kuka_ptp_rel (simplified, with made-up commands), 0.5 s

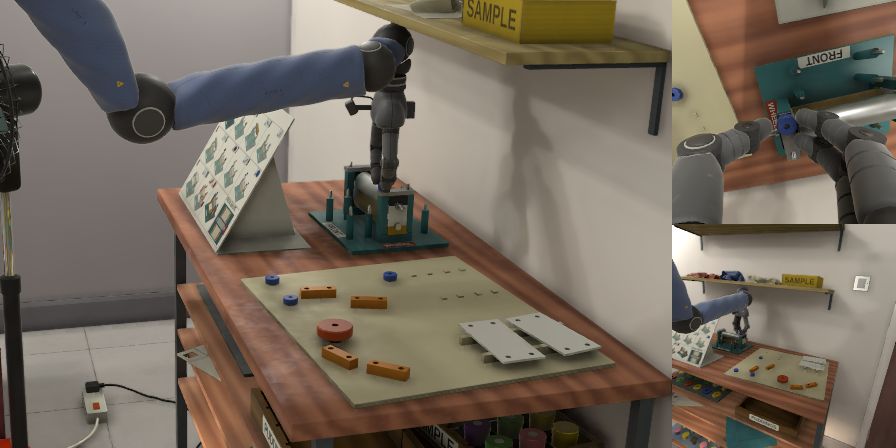R joints 32 7 38 74 -42 -107 -30, 824 -579 907, 4 3 -100, 82 57 5, 25, tips 0 -25 176, 15 23 178, -15 23 178. Torso joints 930. Base. Camera -1007 -1558 1464, 82 49 -30, 52 -85 4

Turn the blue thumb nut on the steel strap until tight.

PTP_REL {A1 0.25, A2 0.02, A3 0.56, A4 -0.82, A5 -1.84, A6 0.23, A7 -3.34}
GRIP(20.6)
SET_thumb({thumb_x 0.0, thumb_y 2.2, thumb_z 0.1})
SET_index({index_x 0.0, index_y -4.3, index_z -0.1})
SET_middle({middle_x 0.0, middle_y -4.3, middle_z -0.1})
